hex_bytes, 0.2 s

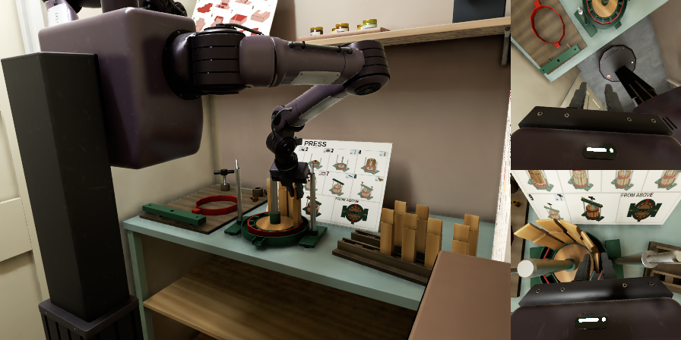R 113 347 1097, 24 85 46, 88 0 -47, 20. L -220 15 1067, 0 100 0, 31 0 -95, 34. Base. Camera 495, -1 23 97, 100 5 0

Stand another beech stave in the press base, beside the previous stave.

800800800800800800D1C800800800800800800B0A800800800
